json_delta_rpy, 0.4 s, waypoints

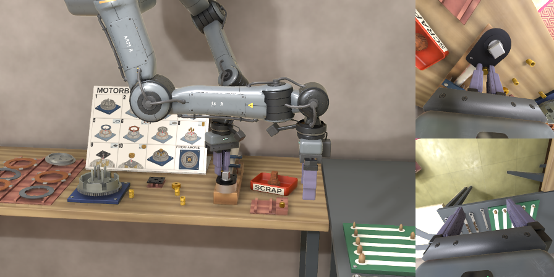R 505 -243 217, 0 0 -100, 0 100 0, 94. L 262 214 85, 0 0 -100, -85 -53 0, 14. Base. Camera 425 -1711 775, -10 95 -29, 99 11 0

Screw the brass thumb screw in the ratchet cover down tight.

{"right": {"position": {"x": 0.3, "y": 0.0, "z": 0.1}}, "left": {"position": {"x": 1.1, "y": 0.3, "z": 0.1}, "rotation": {"roll": -0.3, "pitch": -0.1, "yaw": -49.7}, "grip": 0.00}, "base": {"forward": -0.1, "left": 0.1, "turn_left": 0.0}}
